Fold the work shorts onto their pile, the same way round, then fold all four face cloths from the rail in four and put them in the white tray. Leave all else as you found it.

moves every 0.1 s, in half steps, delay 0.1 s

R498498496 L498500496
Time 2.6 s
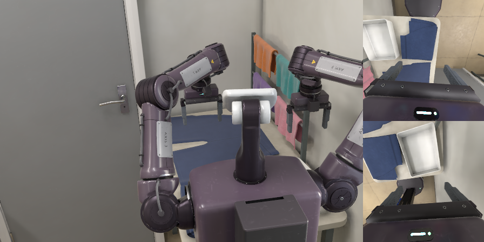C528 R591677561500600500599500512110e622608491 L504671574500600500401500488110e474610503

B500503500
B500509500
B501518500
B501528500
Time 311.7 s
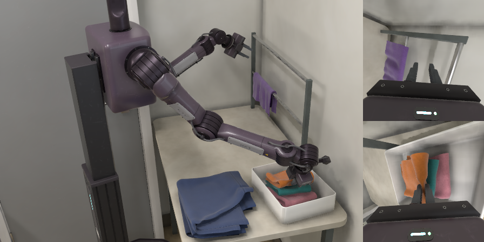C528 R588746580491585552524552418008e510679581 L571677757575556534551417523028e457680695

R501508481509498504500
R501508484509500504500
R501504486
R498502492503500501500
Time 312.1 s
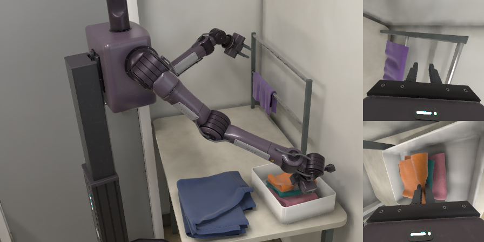C528 R589749576489582556523557421008e514676574 L571677757575556534551417523028e457680695

R496498497503500501500
R496496502
hold
R496496502500500500526
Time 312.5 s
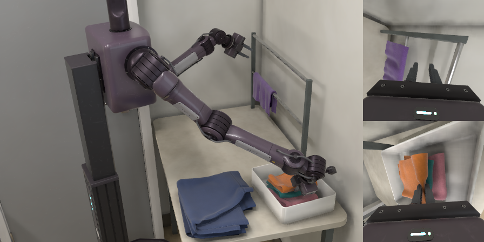C528 R589749576488581557523558422008e515675573 L571677757575556534551417523028e457680695

hold
hold
hold
hold
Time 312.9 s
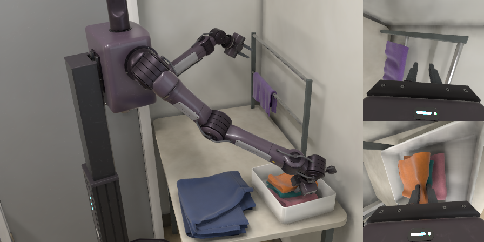C528 R589749576488582557523558422032e515675573 L571677757575556534551417523028e457680695

hold
hold
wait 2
Re505496502
hold
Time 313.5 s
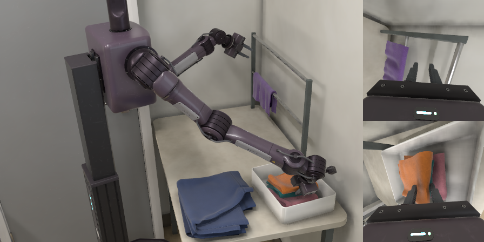C528 R589749576488581557523558422034e515675574 L571677757575556534551417523028e457680695

hold
Re509490504
R496496497497500499500
R497494490493500495500
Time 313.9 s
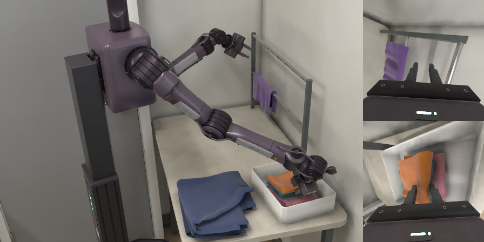C528 R590749575489582557523558422034e515675575 L571677757575556535551417523028e457680695

R498492483488500495500
R500488482486502494500
R500486482485502492500
R500488479485502490500
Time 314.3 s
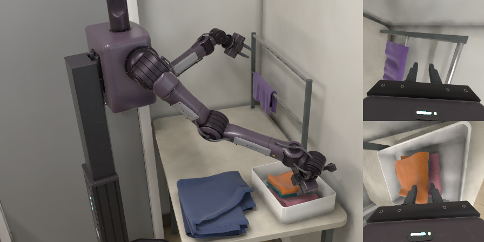C528 R590747571493587548525548416034e511678578 L571677757575556534551417523028e457680695

R501486477485502488500
R501484477483502489500
R500482479481502490500
R498480488482502487500
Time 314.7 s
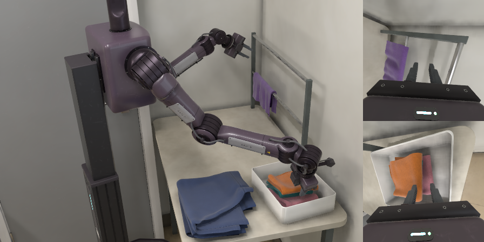C528 R591744566502593536527534410034e506682579 L571677757575556534551417523028e457680695

R495472496483498484500
R493464504483494484500
R489458508482492482500
R484456513484492482500
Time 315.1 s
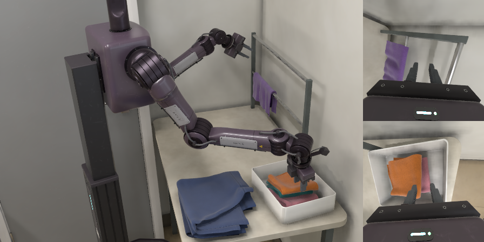C528 R590737566513596523534518408034e496687582 L571677757575556534551417523028e457680695

R482456514485494485500
R481460515488494490500
R478464518492494493500
R475466522494494497500
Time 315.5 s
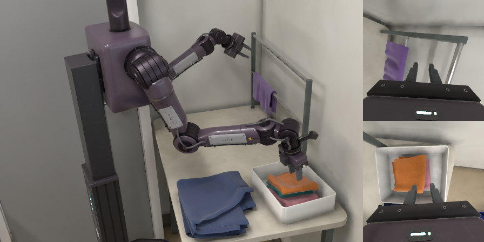C528 R586728570521597515539506408034e487691582 L571677757575556534551417523028e457680695

R473468526495494498500
R471470527495496498500
R469472527495496498500
R468474526495496498500
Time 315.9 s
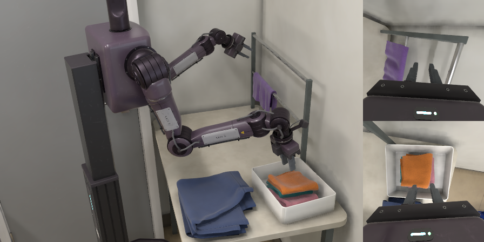C528 R580721576522597511543501410034e481693580 L571677757575556534551417523028e457680695

R470478525495496498500
R472480524495496498500
R474482523
R475486522497498499500e492504480
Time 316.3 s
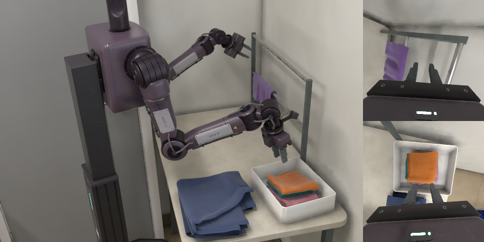C528 R574717581523597508545497411034e476694577 L571677757575556534551417523028e457680695

R482490516497498499500e496502480
hold
hold
hold
R499498503500498500509 L497498499500500500514
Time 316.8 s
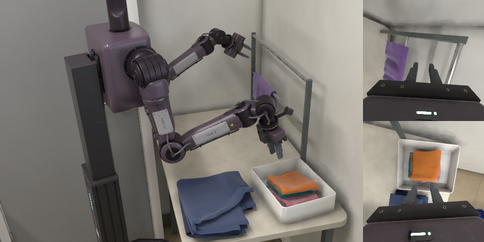C528 R572716583523597507545495411034e475695574 L571677757575556534551417523028e457680695

R496492514498494496500 L497498499
R492484524496490493500
R492480531493488490500
R492478536493486490500
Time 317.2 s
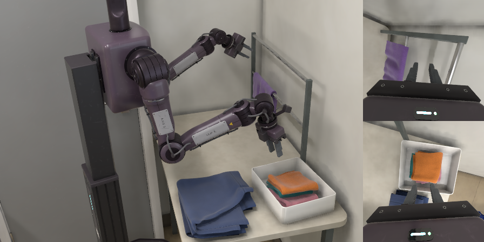C528 R572714587526596506550492414043e474695572 L571677757575556534551417523031e457680695

R491478539494484489500
R491478543493482488500
R492474545493482488500
R490474546492480489500
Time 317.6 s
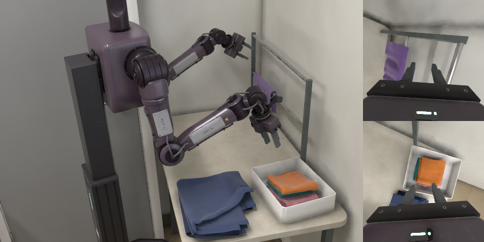C528 R570709596534594504559482421043e473695568 L571677757575556534551417523042e457680695

R490474550491480487500
R489472553492478484500
R490472557492476484500
R490472559492476484500
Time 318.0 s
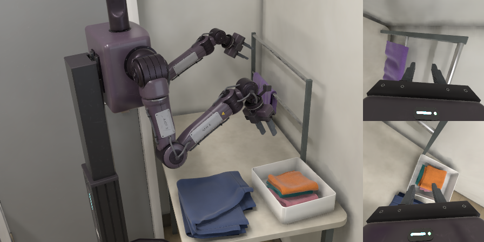C528 R568703608543590504569470434043e476694562 L571677757575556534551417523042e457680695

R490472559491476482500
R490472562489476483500
R489470565489474483500 L499498498
R490472566491474482500
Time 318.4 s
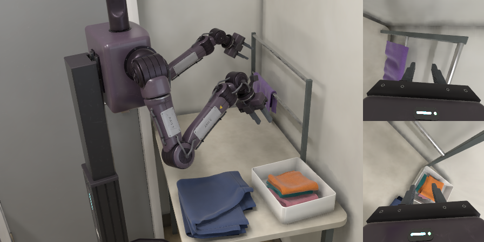C528 R566697621554584506575456450043e485690556 L571677757575556534551417523042e457680695

R489472569491474482500
R489474569489472483500
R489474569489474483500
R490476571492476484500
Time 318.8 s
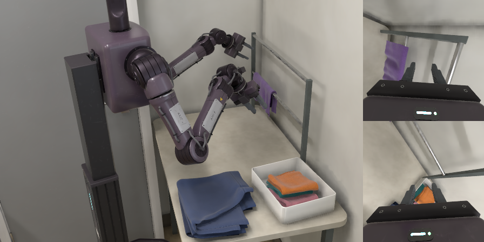C528 R564692637563577511576442470043e497685555 L572677757575556534551417523042e457680695

R493476572493478486500
R496474574493480488500 L496498497
R499476575493482488500
R503478575493482488500
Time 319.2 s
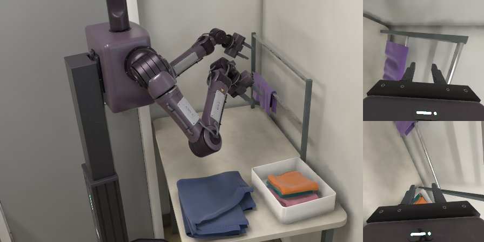C528 R564686653569571516573433486043e508680563 L571677757575556534551417523042e457680695

R505478574492480489500 L499498498
R506478571492482489500
R509480570493482488500
R511482569494482489500
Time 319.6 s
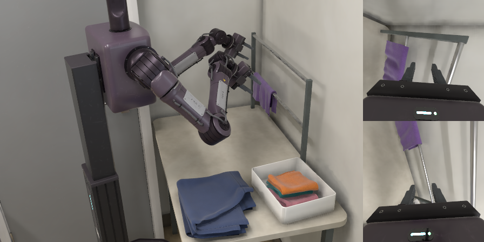C528 R565682670573565522567426500043e516674574 L572677757575556534551417523042e457680695

R511484564494482489500
R514486561494484489500
R514488556494484489500
R513490554494486489500 L498498496
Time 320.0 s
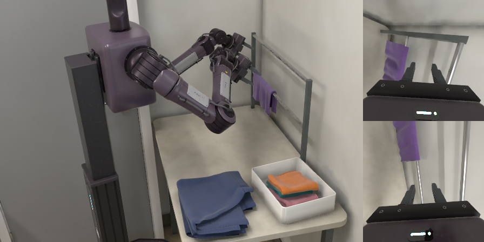C528 R569679684575561528560421512043e520668583 L572677757575556534551417523042e457680695

R514492549496488493500
R515492546497490495500
R520494542498494496500
R522494538498496496500
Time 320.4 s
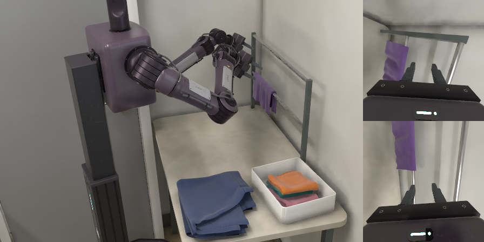C528 R573678696575558532554418520043e522664591 L572677757575556534551417523042e457680695

R521494536498496496500
R521494532500494496500
R519496528
R517498523499496498500
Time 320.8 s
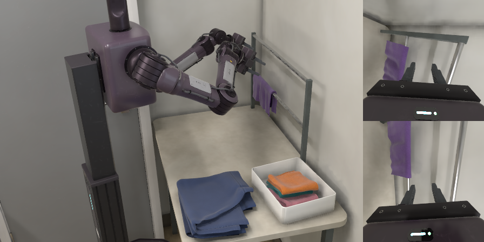C528 R578677704576556534551417522043e522659598 L572677757575556534551417523042e457680695

R509496513
hold
R498498496
hold
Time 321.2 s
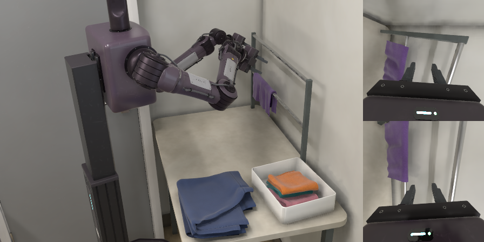C528 R580677707576556534551417524043e522658600 L572677757575556534551417523042e457680695

hold
hold
R500498496 L500498496
R499498494
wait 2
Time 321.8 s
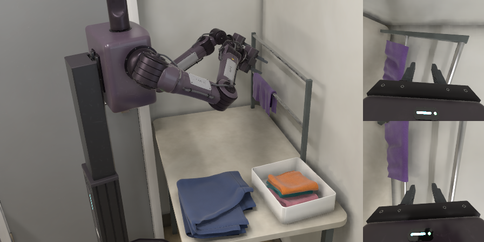C528 R580677707575556534551417524043e522658599 L572677756575556534551417523042e457680695

hold
R498502496 L498500496
R499514498e497516506 L498512496e504512500
R501528497e497534506 L498528496e504530500
R498542496e498542505 L499542498e504540503
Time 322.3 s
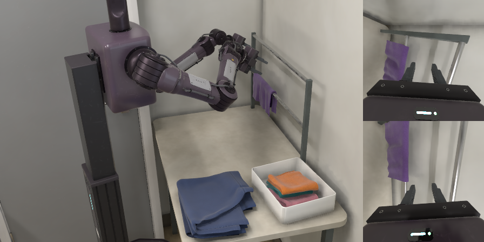C528 R580680707575556534551417524043e522662599 L572680756575556534551417523042e457684695

R498550496e499542503 L499550498e501542502
R498550496e497542504 L498550496e499542503
R498542496e498540505 L498540496e502538504
R498536496e498538505 L496536497e504536503
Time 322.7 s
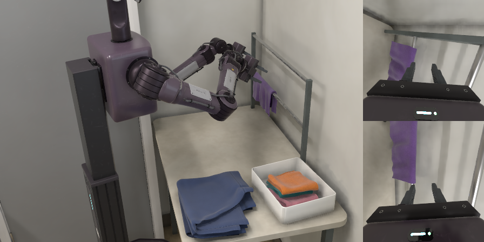C528 R580691707575556534551417524043e522672599 L572691756575556534551417523042e456693695

R498536496e498538505 L496536497e504536503
R498538496e498538505 L498538496e504536503
R499536498e498538505 L499536498e505536502
R499526498e499536507 L499526498e508534503
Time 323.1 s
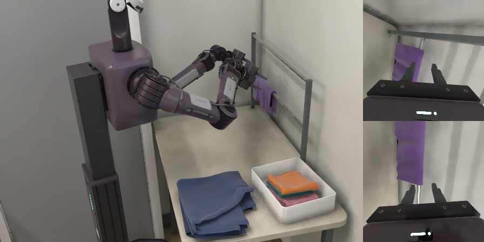C528 R580700707575556534551417524043e522681599 L572700756575556534551417523042e457702695

Re501520506 Le507518505
R498498496
L498496496
hold
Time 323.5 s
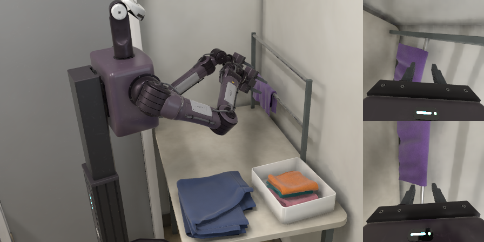C528 R580702707576556534551417524043e522684599 L572702757575556534551417523042e457705695

hold
R504506500 L504504500
R511510503 L511508503
R516512505 L516512505
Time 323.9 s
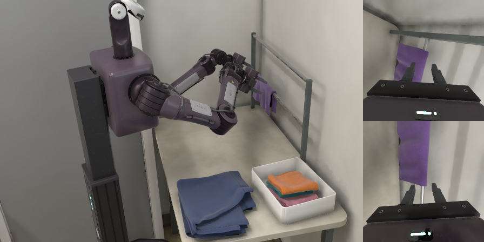C528 R581703707575556534551417524043e522683600 L573703757575556534551417523042e458704696

R517512507 L517514507
R520514508 L521514509501500497500
R523516508 L523516508
R524518508 L523516508
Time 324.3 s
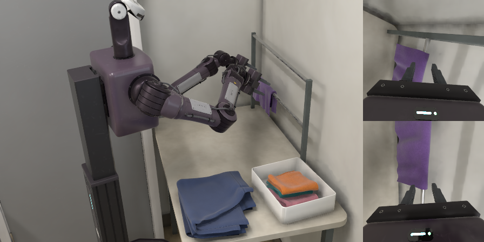C528 R586706709576556534551417524043e522682603 L577707759576556534550417523042e460702697

R523518508 L523514508
R522516507 L520516508
R519512506 L517514507
R516510505 L514510506
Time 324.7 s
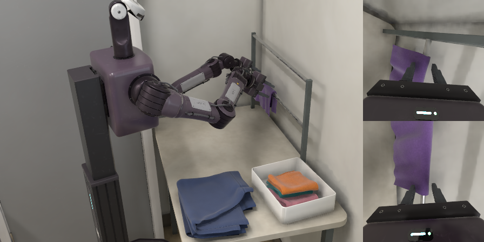C528 R591711712575556534551417524043e521680607 L583711762576555534550417523042e463698700

R511510503 L511506503
R504504500 L504504500
hold
hold
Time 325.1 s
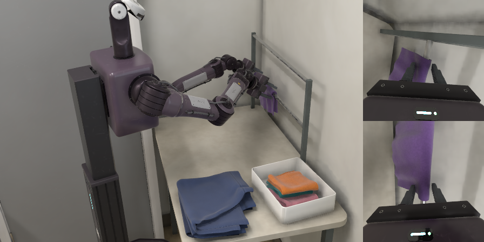C528 R593713713576556534551417524043e520679609 L585712763576555534550417523042e464697700

hold
R498500496501500502497 L498498496500500500497
hold
R498498496
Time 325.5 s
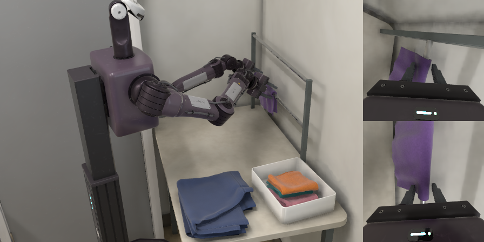C528 R593713713575556535551417523043e520679609 L585712763576555534550417523042e464697700

hold
R498496496500500500497 L498496496500500500497
hold
R498498496502500499497 L498498496500500500497
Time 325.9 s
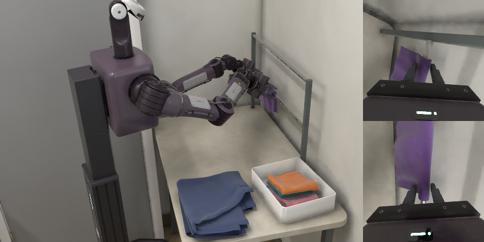C528 R593713713575556535551417523037e520679609 L585712763576556534550417523036e464697700

hold
R497498495500500500497 L498498496502500499497
hold
R498498496500500500497 L498498496500500500497
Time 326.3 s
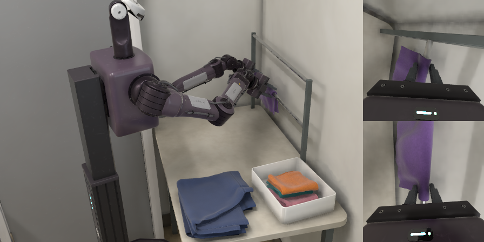C528 R593712713575556535551417523031e520679609 L585712763576555535550417523030e464697700

hold
R498498496499500498497 L498498496500500500497
hold
R498500496500500500497 L498498496500500500497
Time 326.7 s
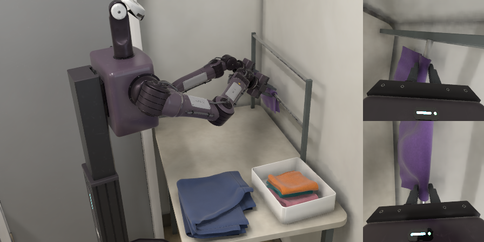C528 R593712713576556535551417523026e520679609 L585712763576555535550417523025e464697700

hold
R497500495500500500497 L496498497500500500497
hold
hold
hold
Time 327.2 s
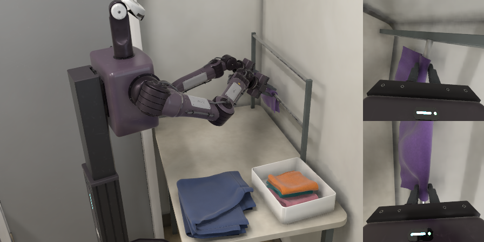C528 R594712713576555535551417523023e520679609 L585712763576555535550417523023e464697700

R495498496 L495496496
R493498495 L494494497
R492496493 L493492495
R489494492 L490492494
R489494492 L489490492
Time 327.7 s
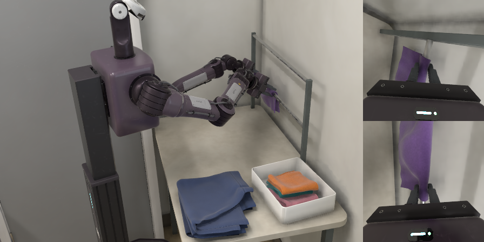C528 R593712713576555535551417523023e520679608 L585712763576555534550417522023e464698700

R487492493 L489490492
R487492493 L489490492
R487492493 L487490493
R487492493 L487490493
